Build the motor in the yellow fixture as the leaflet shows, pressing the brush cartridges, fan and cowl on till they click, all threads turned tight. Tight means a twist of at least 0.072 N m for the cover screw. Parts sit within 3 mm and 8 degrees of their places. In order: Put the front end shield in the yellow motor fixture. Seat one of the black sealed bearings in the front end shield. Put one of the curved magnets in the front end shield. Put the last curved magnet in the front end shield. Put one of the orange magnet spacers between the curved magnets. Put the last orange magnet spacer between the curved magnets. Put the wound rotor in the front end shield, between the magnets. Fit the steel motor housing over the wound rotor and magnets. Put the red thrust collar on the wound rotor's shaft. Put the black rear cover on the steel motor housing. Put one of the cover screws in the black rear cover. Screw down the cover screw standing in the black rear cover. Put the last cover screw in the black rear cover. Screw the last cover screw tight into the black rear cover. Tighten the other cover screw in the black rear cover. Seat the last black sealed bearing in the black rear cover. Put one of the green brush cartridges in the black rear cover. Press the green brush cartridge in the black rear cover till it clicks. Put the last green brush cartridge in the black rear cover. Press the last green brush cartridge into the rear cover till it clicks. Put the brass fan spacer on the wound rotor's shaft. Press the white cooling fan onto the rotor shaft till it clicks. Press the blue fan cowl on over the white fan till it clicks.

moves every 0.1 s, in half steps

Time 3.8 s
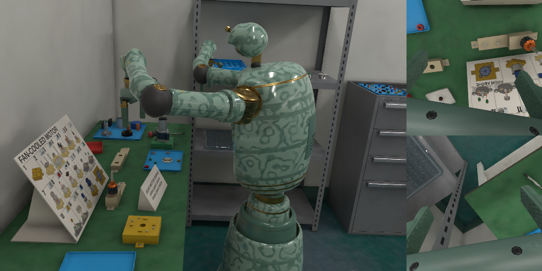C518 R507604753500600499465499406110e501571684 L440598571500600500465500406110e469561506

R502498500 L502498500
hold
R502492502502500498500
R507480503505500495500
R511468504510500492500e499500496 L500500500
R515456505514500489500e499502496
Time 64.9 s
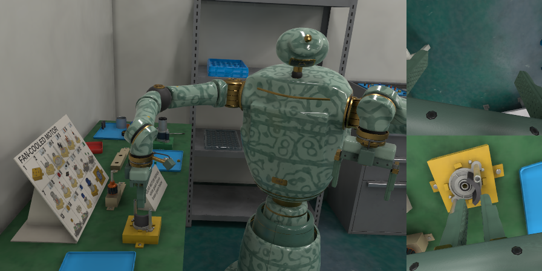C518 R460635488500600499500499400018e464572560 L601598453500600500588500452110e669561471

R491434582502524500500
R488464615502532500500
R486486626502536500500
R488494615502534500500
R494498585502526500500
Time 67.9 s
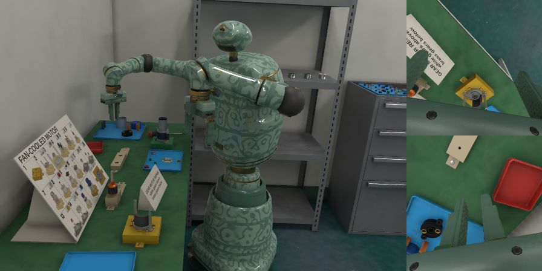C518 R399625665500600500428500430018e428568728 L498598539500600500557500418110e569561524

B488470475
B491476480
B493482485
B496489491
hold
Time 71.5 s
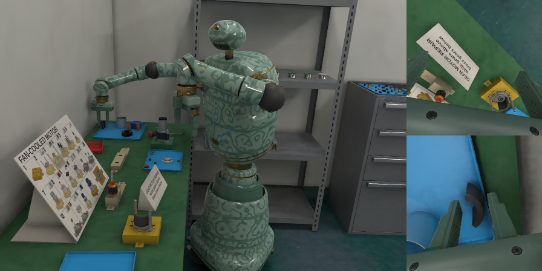C518 R367656733500600500400500501033e433581754 L488598553499600500552500415110e556561535

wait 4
R500498502
hold
hold
hold
R502500502500500500474
hold
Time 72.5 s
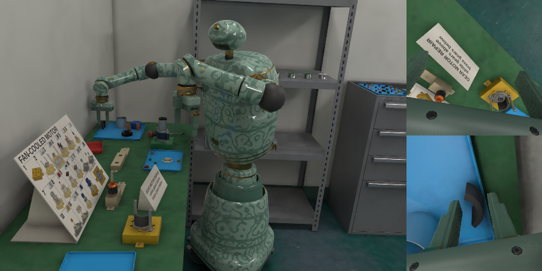C518 R367656733500600500400500501031e433581754 L488598553499600500552500415110e556561535

hold
R500498500
R500488500
R500472500
R502446500
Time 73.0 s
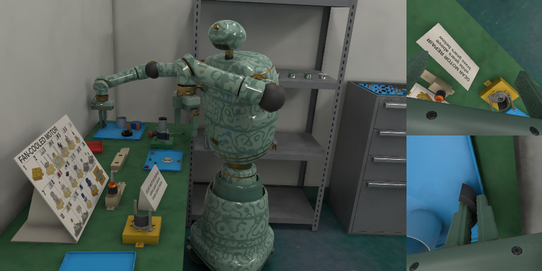C518 R367654733500600500400500501009e433580755 L488598553499600500552500415110e556561535

R502418500
R501394496500504500500
R504382489500510500500
R509392467500526500500
R520418439500552500500
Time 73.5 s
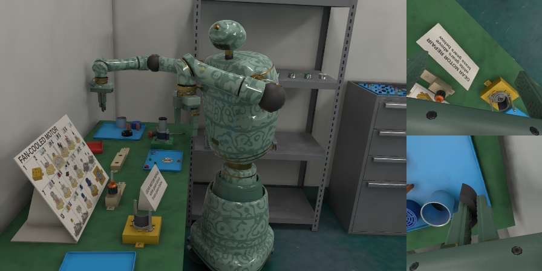C518 R368628730499600500401499510009e435571758 L488598553499600500552500415110e556561535

R525446417500570500500
R528468410500576500500e484486475
R529484408500576498500
R530492410500576500500
R530498410500578500500
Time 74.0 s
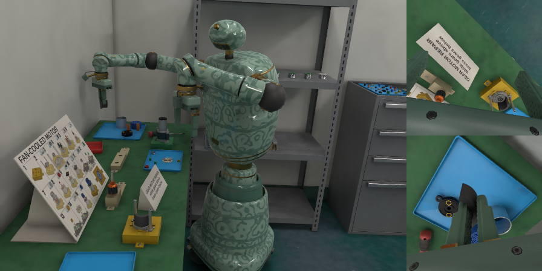C518 R375620707500600500428500570009e431569751 L488598553499600500552500415110e556561535

R530498410500578500500
R529498408500578500500
R529498408500576500500
R530500410498576500500
R528498410498578502500
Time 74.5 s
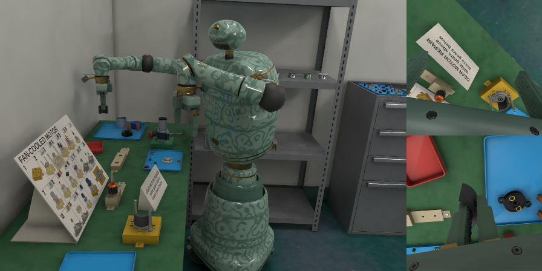C518 R381620685500600500483500599009e426571739 L488598553499600500552500415110e556561535

R528498412500576502500
R527498416500570500500
R523500434500556500500
R513498456498540500500
R508498478498522500500
